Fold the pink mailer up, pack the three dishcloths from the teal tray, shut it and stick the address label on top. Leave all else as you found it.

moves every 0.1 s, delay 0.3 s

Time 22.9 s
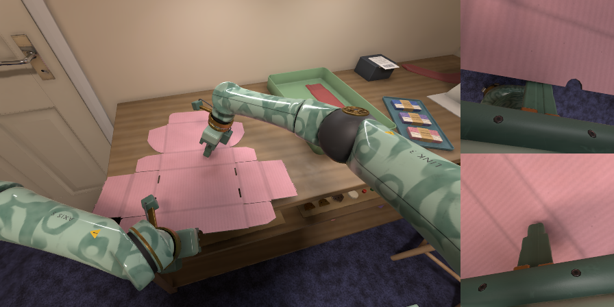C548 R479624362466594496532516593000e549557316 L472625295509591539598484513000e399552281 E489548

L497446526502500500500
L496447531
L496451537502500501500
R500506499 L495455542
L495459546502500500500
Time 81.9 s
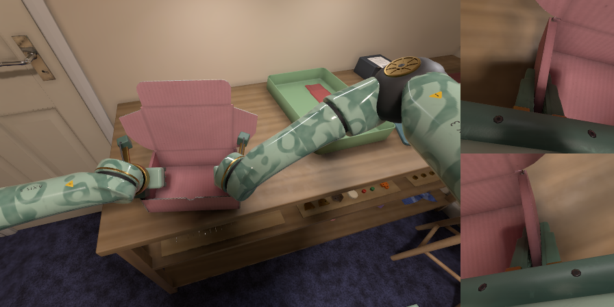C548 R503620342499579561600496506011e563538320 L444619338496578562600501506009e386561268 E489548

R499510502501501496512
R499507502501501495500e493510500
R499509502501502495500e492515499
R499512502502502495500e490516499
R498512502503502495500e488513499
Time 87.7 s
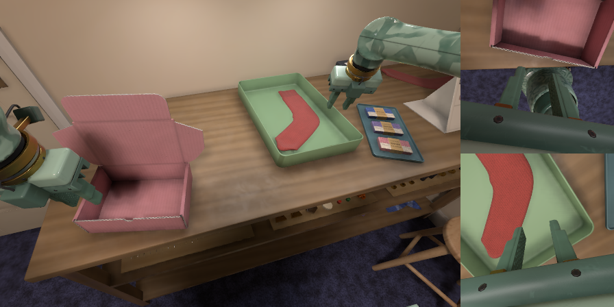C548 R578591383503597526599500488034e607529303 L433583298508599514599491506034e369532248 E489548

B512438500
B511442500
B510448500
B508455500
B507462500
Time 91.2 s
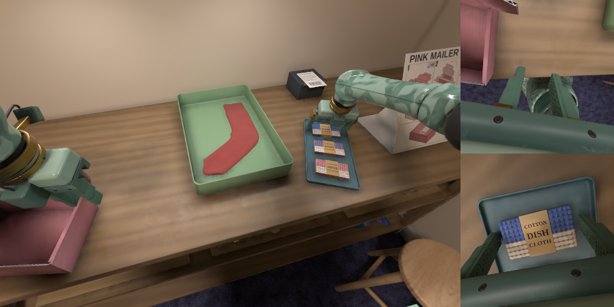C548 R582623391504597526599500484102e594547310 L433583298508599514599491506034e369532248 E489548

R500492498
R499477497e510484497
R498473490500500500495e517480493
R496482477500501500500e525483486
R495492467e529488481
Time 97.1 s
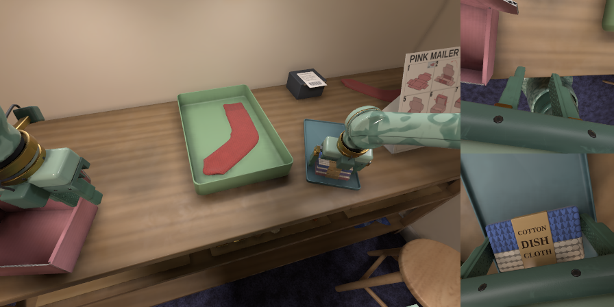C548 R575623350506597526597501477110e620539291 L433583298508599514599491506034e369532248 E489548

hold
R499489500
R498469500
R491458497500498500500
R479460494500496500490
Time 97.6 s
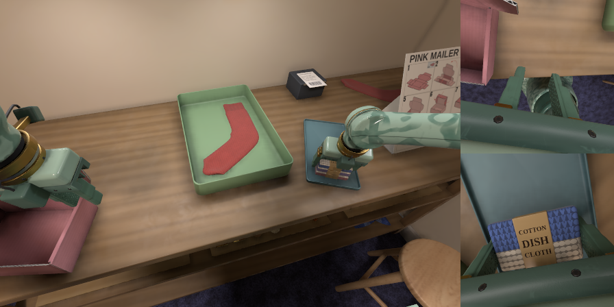C548 R575623349506597525597501477091e620539291 L433583298508599514599491506034e369532248 E489548

R467468491499495499500
R459477490499493500500
R455481489500492500500e483488519
R455483488500492500504e481487520
R455483487500493500500e476488522
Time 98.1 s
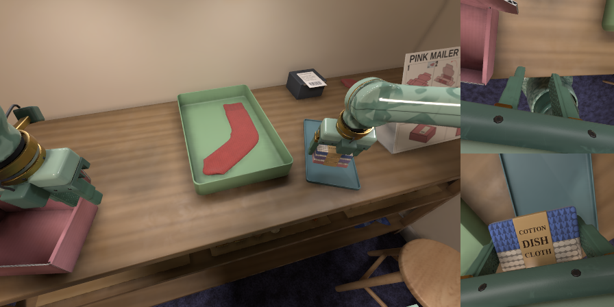C548 R564604347504597526599500483089e620533291 L433583298508599514599491506034e369532248 E489548

R455484488500493500500e476490521
R455483488500492500500e472488521
R455483488500492501500e469486520
R455483488500492501500
R455483487500492501500
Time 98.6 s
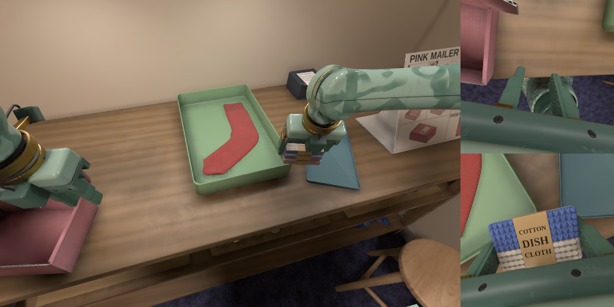C548 R541596340501596526600500497089e609527301 L433583298508599514599491506034e369532248 E489548

R455483487500492500500
R456483488500493500500
R456483488500493500500
R455483488500492501500
R465487490500494501500
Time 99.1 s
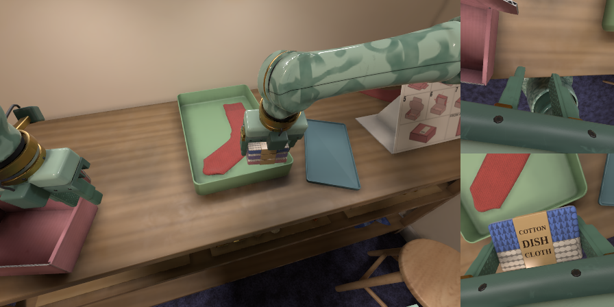C548 R517587333497596526599500512090e591520311 L433583298508599514599491506034e369532248 E489548

R483493495
hold
hold
hold
hold
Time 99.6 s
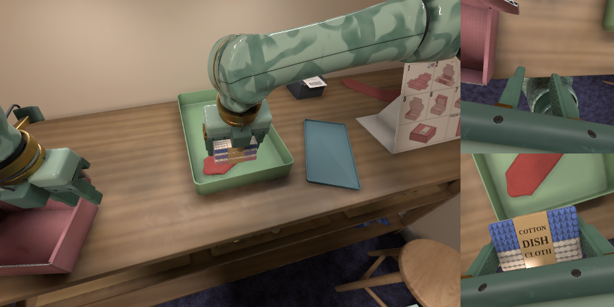C548 R500581329494597526598500520090e575514315 L433583298508599514599491506034e370532248 E489548

hold
B499502500
B498507499
B497513497
B496519496
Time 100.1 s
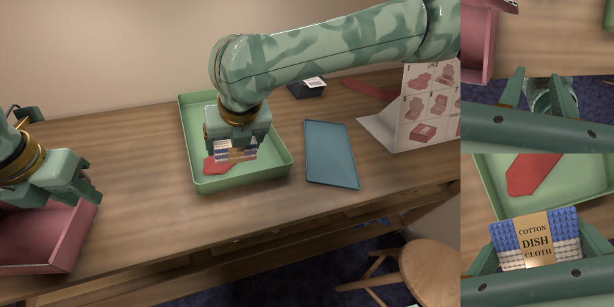C548 R500581329494597525598501520090e575514315 L433583298508599514599491506034e369532248 E489548

B495523495
B494528494
R500499499 B493533493
B492538492
B491541492
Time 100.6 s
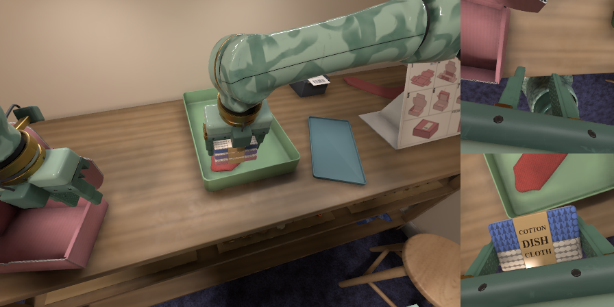C548 R500581329494597525598501520090e576514316 L433583298508599514599491506034e371532249 E489548

B491545491
B490548490
B489550490
B489552490
B489553489
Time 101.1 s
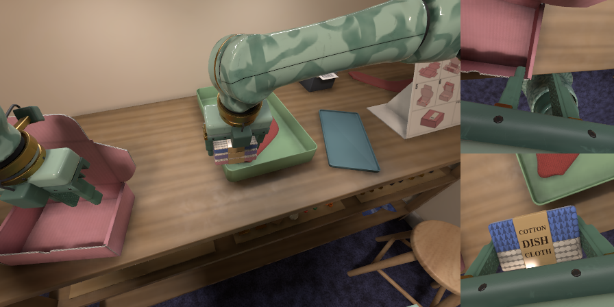C548 R500581329494597526598501520090e576514316 L433583298508599514599491506034e371532249 E489548

B488554489
B488554489
B489554489
B489553490
B489551490
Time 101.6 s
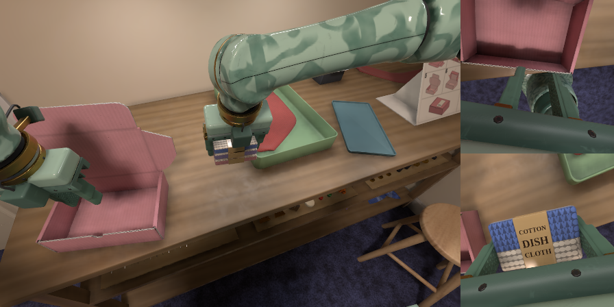C548 R500581329494597525598501520090e577514317 L433583297508599514599491506034e372532249 E489548

B489549490
B490547490
B491544491
B491541492
B492537493
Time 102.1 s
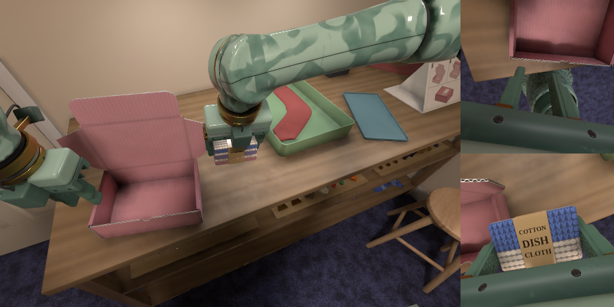C548 R500581329494597526598500520090e577514317 L433583298508599514599491506034e372532249 E489548

B493532494
B494528494
B495522495
B496517496
B497512498
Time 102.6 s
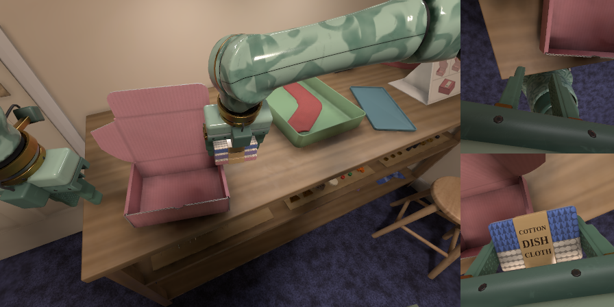C548 R500581329494597526598500520090e576514316 L433583298508599514599491506034e371532249 E489548

B499506499
hold
hold
hold
hold
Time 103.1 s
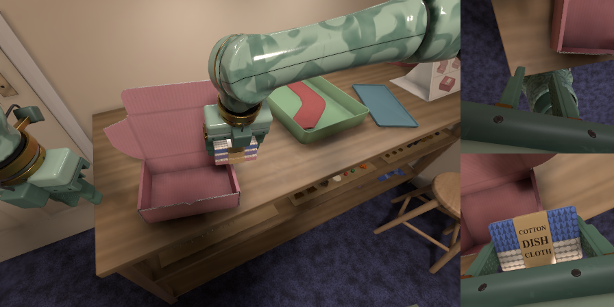C548 R500581329494597526598500520090e575514315 L433583298508599514599491506034e370532248 E489548

R484511502 L504508515508497502500
R469523506 L509516531515495505500
R462529508 L510519537518494506500
R462528508 L510518536519494505500
R465529506501499500500 L511517536519494505500
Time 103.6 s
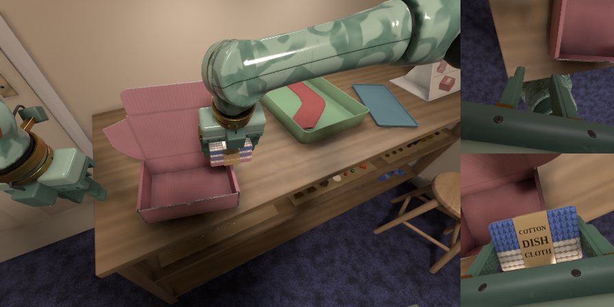C548 R496584330495597525598500520090e572515316 L434585302505597522599493508034e370533250 E489548

R468532505 L511518536519494505500
R478538504 L509522533517494505500
R488544502 L508527528515495504500
R495546500 L505533519510497502500
R499544500 L501538510
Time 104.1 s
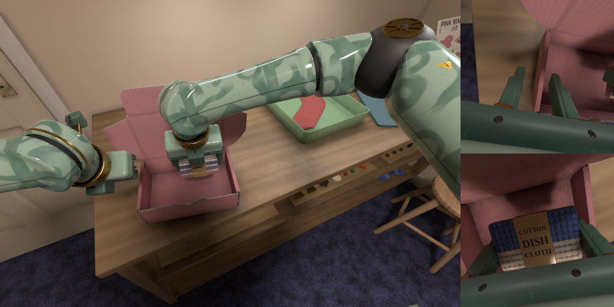C548 R478601333495597525598499521090e551527318 L440596322492585551598499517034e378542262 E489548

R500530500 L499541505
R500515499 L500539502e506519498
R500505499 L501525500
hold
hold
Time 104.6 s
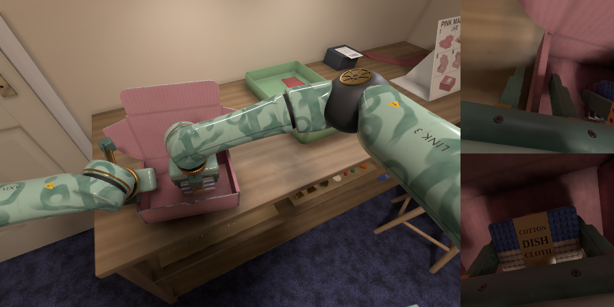C548 R476622333495597525598500521090e546542318 L441615329487579560598500521034e384555266 E489548

hold
R500499500500500500520 L500499500501500501466
R500495500
R500474499
R501451500
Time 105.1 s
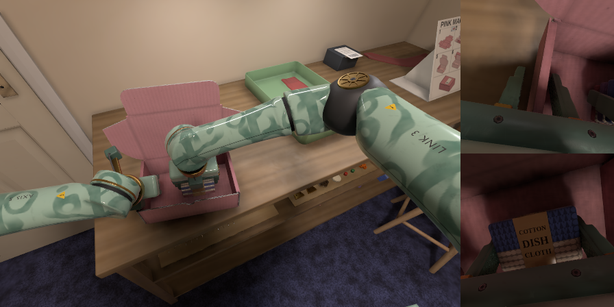C548 R475623333495597525598500521090e546543318 L441619329487579560598500521033e385558266 E489548

R502439499500497500500
R505440499500493500500 L500500500
R512448498500483501500 L500505500
R518457497501473502500 L500509500
R521468498501468502500
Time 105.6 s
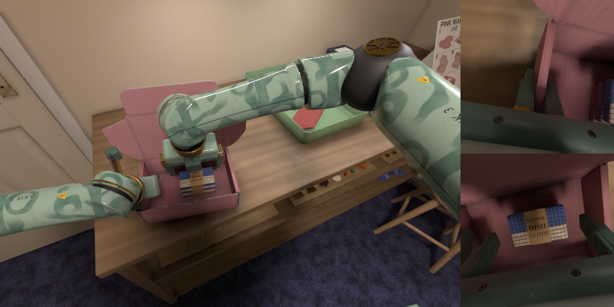C548 R476602334493596526597500524110e549532319 L441619330487578561598500521009e385559266 E489548

R521475499501467502500
R521479498501467502500
R521479498501467502500
R521479498501467502500
R520479499501467502500
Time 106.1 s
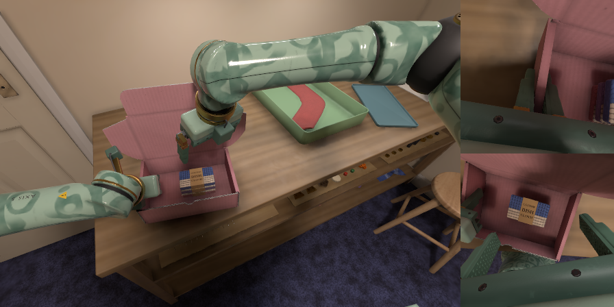C548 R486583333477595521572502569110e568525319 L441620330487578561598501521009e385559266 E489548

R521479499501468502500
R521478500501468501500
R519477506501467500500
R516476516501469499500
R507479534501478497500
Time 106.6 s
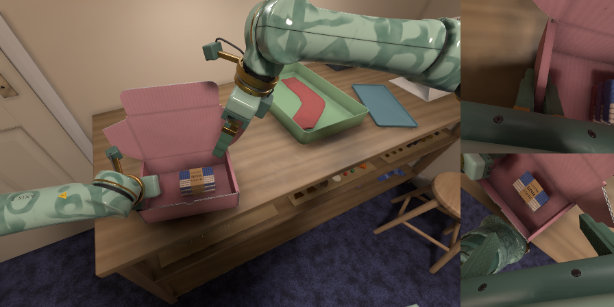C548 R497572332465594505519502598110e586528315 L441619330487578561598501521009e385559266 E489548

R495483548501488494500
R477490546501496493500
R462496535502500494500
R450504516502501496500
R447508500
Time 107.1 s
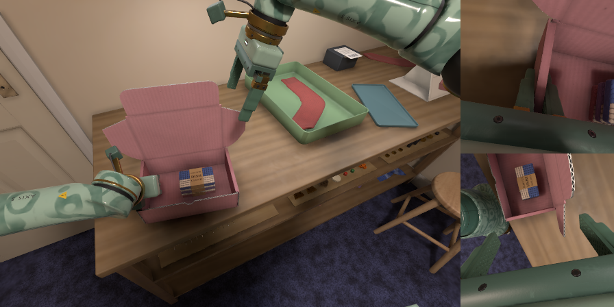C548 R501560347470595493479501598110e581526316 L440619330486578561598501521009e385559266 E489548

R464507496
L500510500
R498501501
hold
hold
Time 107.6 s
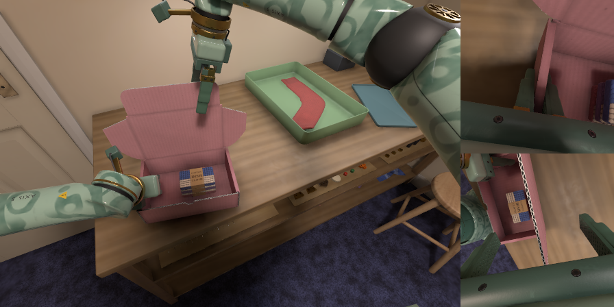C548 R480562352475597494479501598110e555524319 L441619330487578561598500521009e385559266 E489548

hold
R499501502
R499502502
hold
hold
hold
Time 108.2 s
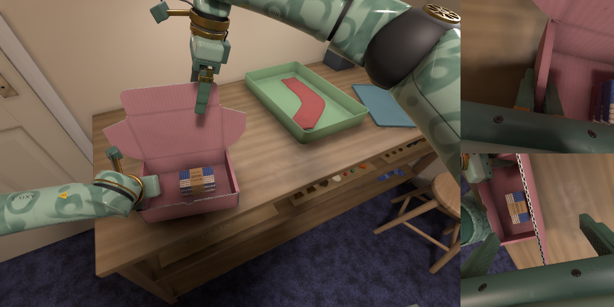C548 R479562352474596495479500598110e555524319 L441619330486578561598501521009e385559266 E489548

R500500501500500500460
R500500501500500500460
R499500502500500500460
R499500502500500500460
R500501501500500500460
R500501500500500500460
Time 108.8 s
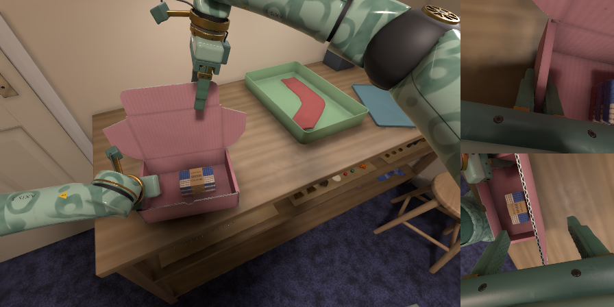C548 R479563352474596495479500598070e555524319 L441619330486578561598501521009e385559266 E489548

R500500501500500500470
R499500501
hold
hold
R500501502508500501500
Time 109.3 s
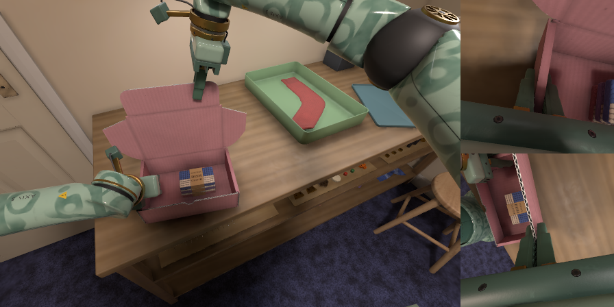C548 R479563352474596495479500598002e555524319 L441619330487578561598500521009e385559266 E489548

R500503504522500504500
R500504504533501506500
R500506503537501506500
R500507503538500506500
R500508502537500506500
R500509501536500506500
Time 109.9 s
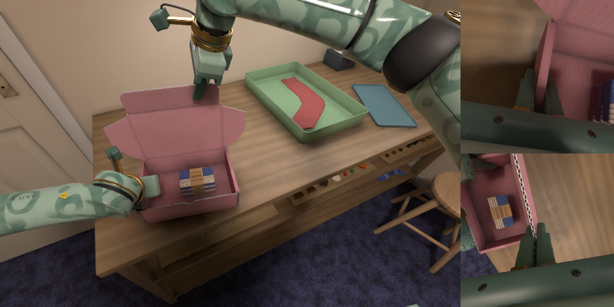C548 R479563353468593521480472594002e564526319 L441620330487578561598500521009e385559266 E489548

R500510501536500506500
R500510500536500506500
R500510499535501505500
R500509498535501505500
R500509497535501506500e493537493
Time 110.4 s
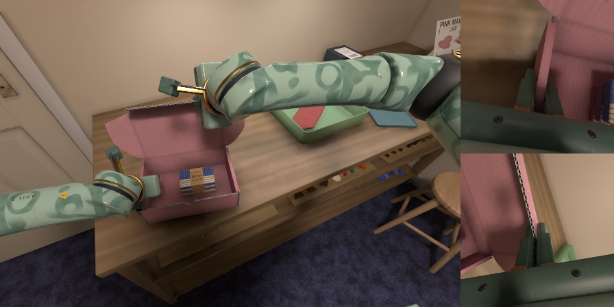C548 R479566352457552574489416553002e575538318 L441619330487578561598500521009e385559266 E489548

R501507493529501505500e492528494
R502503489517502502500e494518496
R501501490507502500500
hold
hold
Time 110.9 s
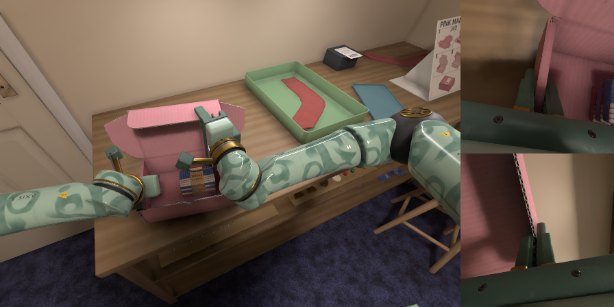C548 R480570349453492588503400493002e575558314 L441619330486578561598500522009e385559266 E489548

hold
L499500501500500500500
hold
hold
hold
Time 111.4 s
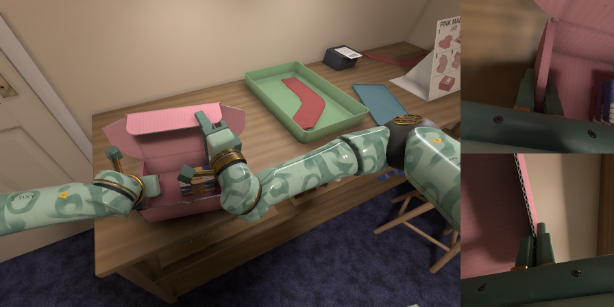C548 R480570346453487588503401487002e574560314 L441619330487578561598500521009e385559266 E489548

hold
R500500500501501500534 L501501499500500500527
hold
hold
hold
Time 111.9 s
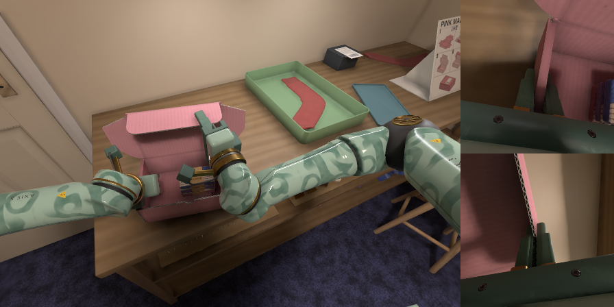C548 R480570346454487588503401487003e574560314 L441619330487578561598500521009e385559266 E489548

R502499497496500499500 L500496496
R510493484484500498500 L503481484
R518488472472500497500e518493498 L504464472500501500500
R523489476467499499500e523487497 L503453469500505500500
R523494489467499503500e528482496 L498450476501510500500
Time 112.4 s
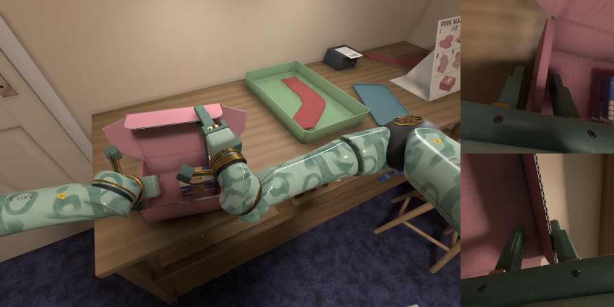C548 R481570345455492589502400492036e575560313 L441618328487578561598500521036e385559265 E489548

R524499501466500508500e535477493 L488455491502519499500
R524503508467500511500 L480461503503528498500
R524503512467500512500 L476464510504532497500
R525503513468499512500 L476466512504533497500
R524503513469499512500 L477467513505532497500
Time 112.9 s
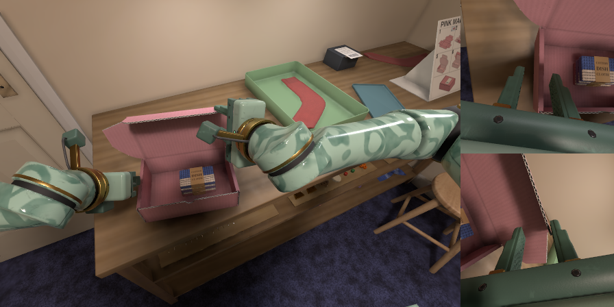C548 R493567338451541577506413550036e588553311 L439595318501577563600499500036e375547256 E489548

R523503513470500512500 L477467513505530496500
R522503513470500511500 L477469514505530497500
R522503514469499511500 L478471515505530497500
R518507517471493510500 L485481518504531497500
R512511520473486509500 L494493521503533497500
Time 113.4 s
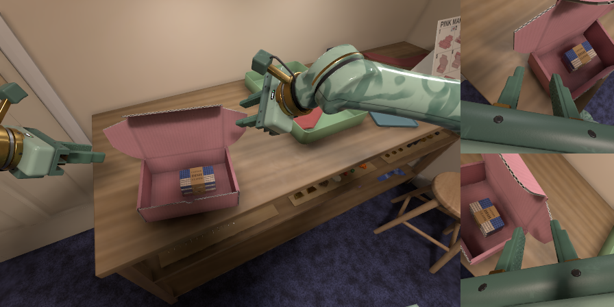C548 R506569345439566545520458589036e607544303 L426578324541572556583496445036e365537234 E489548

R497517522481477506500 L506508526502533498500
R482522520491471503500 L516521529502531498500
R470530510498476501500 L528532525501523499500e530515551
R463534499500487501500 L536537516500512500500e525515535
R473525494501495500500 L528525507500504500500e514511518
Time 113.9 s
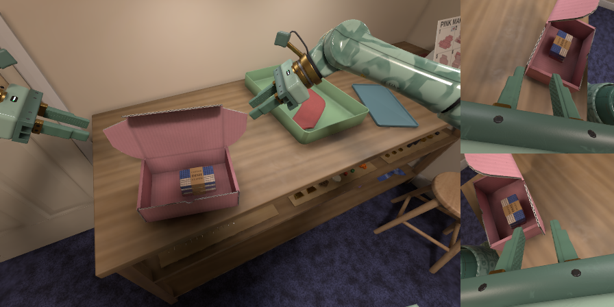C548 R510575356426568496497503600036e604545305 L423574335569567525537497407036e369540247 E489548

R489510496 L512510502501501500500
hold
L500500499
hold
hold
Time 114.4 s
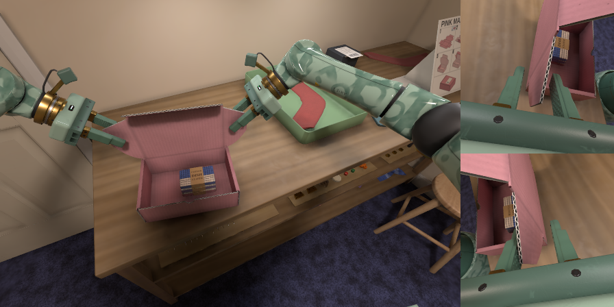C548 R498586356428567482479503598036e586552312 L434586342574566513520497402036e380546264 E489548

hold
R501499498
hold
hold
hold
R500500500500500500464 L500500500500500500464
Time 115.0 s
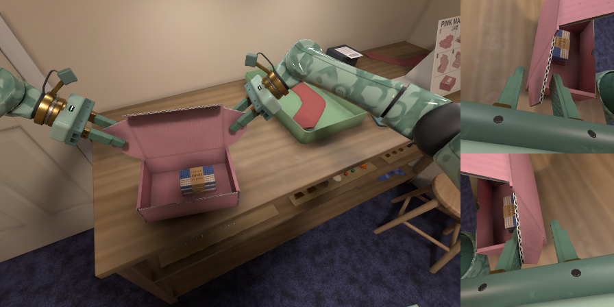C548 R498586356428567482479503598036e587552312 L434586342574566513520497402036e379546264 E489548

hold
L500499499
hold
R500499498500505500500 L501499499500495500500
R500500496500518499500 L502500498499482501500
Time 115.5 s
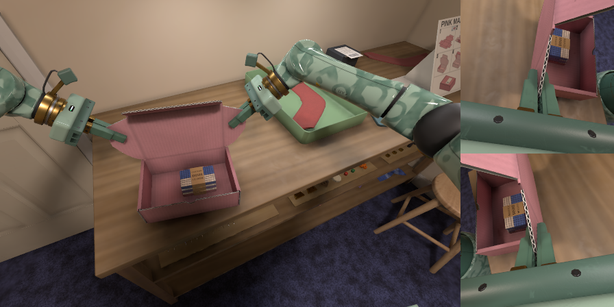C548 R498586356428567483479503598002e587552312 L434586342574566513520497402002e380546264 E489548

R500500494500529498500 L503500496499471502500
R499500492500533498500 L504500494500467502500
R498500492501532498500 L504501495500468502500
R497500492501530499500 L504501495500470502500
R496501493500528499500 L505502495499472502500
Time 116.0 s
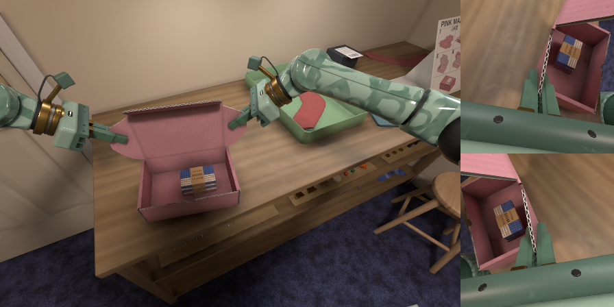C548 R498586355426567505510503599002e595552309 L435586341566567535549497413002e374545257 E489548

R495501494500528499500 L506502495499473501500e501501501
R495501494501528499500 L506503495499473501500e504511506
R494501494502529499500 L507503496500471501500
R494501495501531499500 L507504498500469501500
R493502495501531500500 L507504499500469501500
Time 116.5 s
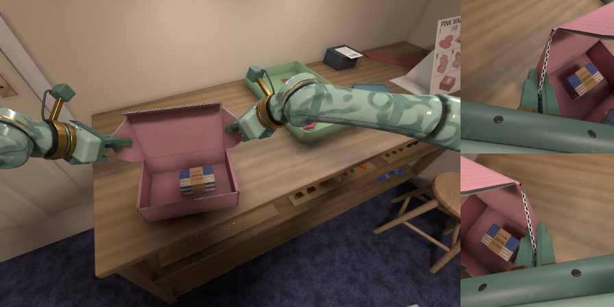C548 R497586351441567545562501579002e600549307 L437586339536567566588499453002e370540249 E489548

R493502495502531500500 L507505498501469500500
R494504492508527502500 L507507495507472500500
R496506488516521504500 L506510491515479501500
R498510483523513506500e478532493 L505513486522487503500e518535506
R500513481528505506500e490530489 L504516484527494505500e512536495
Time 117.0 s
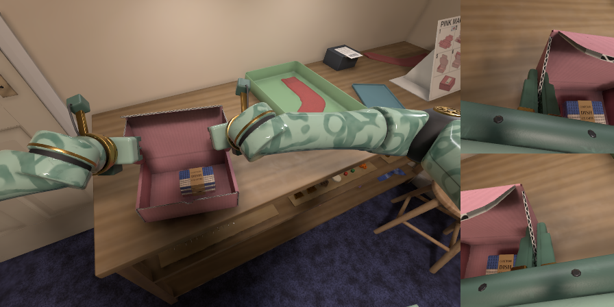C548 R495586348477563574595500530002e582555313 L441586337492562578599500510002e378548262 E489548

R501516481530501505500e495529487 L504519483529498506500e510536490
R502518481530500505500 L504520483529499507500e512535490
R501514486522499503500e496523487 L503515488520500505500
R500507492 L502508494
hold
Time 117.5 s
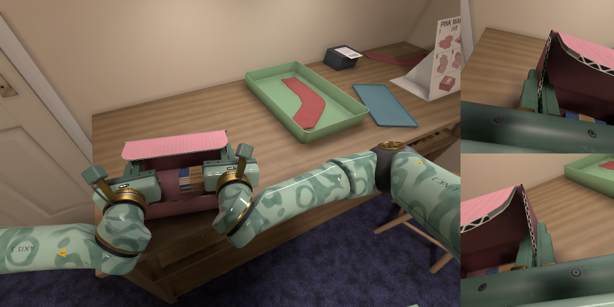C548 R496592340486517598599505513002e572571309 L443592329475516596596495526002e387566264 E489548

L501502499498500501500
L501502500
L501502500498500501540
L501502500498500501540
L500500500499499501540
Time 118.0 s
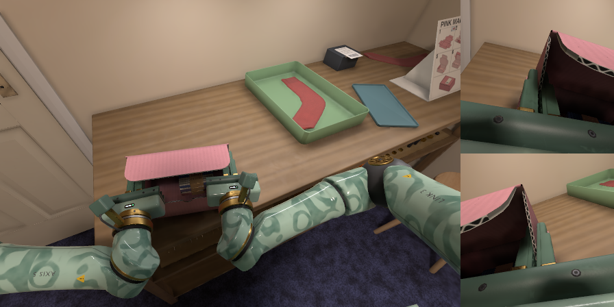C548 R496594337485503599599505514002e571577306 L444594326475502597597495525002e389572262 E489548

L500499500499499501528
hold
L500499500500500500500
hold
L504499482
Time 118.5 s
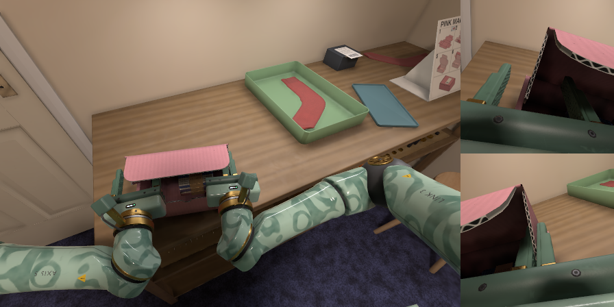C548 R496594337485503599599504515002e571577306 L444595326474503597597496526070e390573262 E489548

L509499457e501520482
L495500451500502501500e488509475
L470501462500503503500
L453501485494503502500
L450499508486503500500
L458495526477503499500
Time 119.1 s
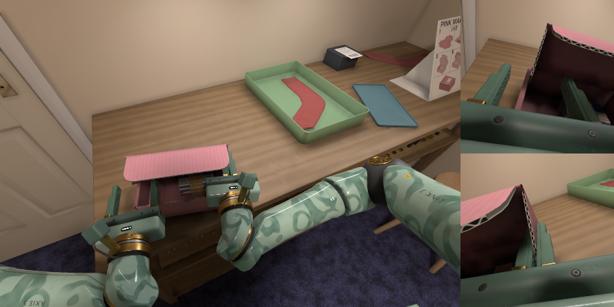C548 R496594337485503599599504515002e571577306 L445595313476504597597496524070e388577256 E489548

L469490536470504499500
L484481530468510503500
L498473515470518508500
L506468505472523511500
L508467503474524512500
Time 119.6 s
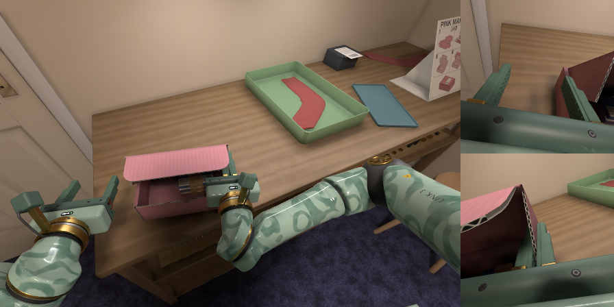C548 R496594337485503599599504515002e571577306 L423593318482533593598504518070e369549244 E489548

L509468502474525512500
L509468502474525513500
L512469502475526512500
L518473501476528511500
L533483499481530505500
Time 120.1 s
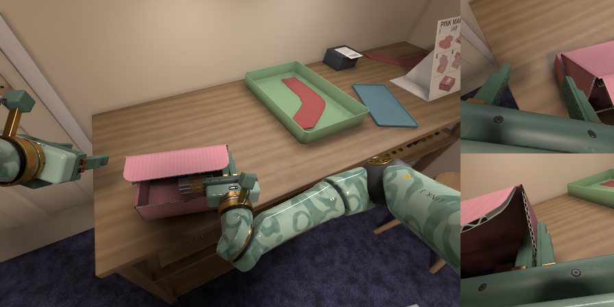C548 R496594337485503599599504515002e571577306 L424577323503574567594521472070e367524241 E489548

L550494498486532497500
L559503497489533491500e520504534
L562505496491533489500e523508536
L563506497492529489500
L563508498493523491500
